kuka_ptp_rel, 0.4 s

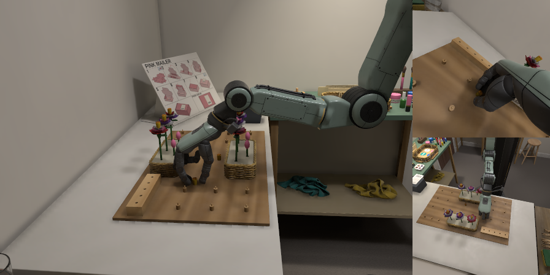R joints -46 13 92 -5 -68 8, 486 432 809, 0 0 -100, 78 63 0, 21, tips 19 36 149, 30 76 150, 8 76 150, -14 48 79. Torso joints 663. Base. Camera -197 1060 1261, 67 -66 -34, -72 -70 -4

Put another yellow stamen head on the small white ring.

PTP_REL {A1 0.00, A2 0.07, A3 0.49, A4 0.02, A5 -0.56, A6 -0.05}
GRIP(20.6)
